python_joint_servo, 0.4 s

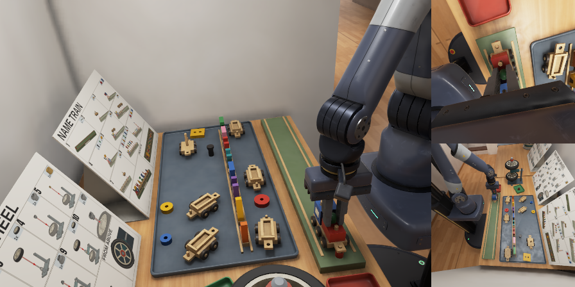R joints -32 18 121 0 40 121, 298 151 79, 1 0 -100, 100 2 1, 15. Torso joints 448. Base. Camera 518 661 601, -1 -85 -52, -99 7 -10
arm.servo_j([-0.565, 0.318, 2.119, -0.004, 0.699, 2.119])
arm.gripper.move(0.015)
torso.move(0.448)
base.move(0.000, 0.000, 0.000)

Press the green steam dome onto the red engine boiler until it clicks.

arm.servo_j([-0.563, 0.323, 2.119, -0.004, 0.693, 2.117])
arm.gripper.move(0.025)
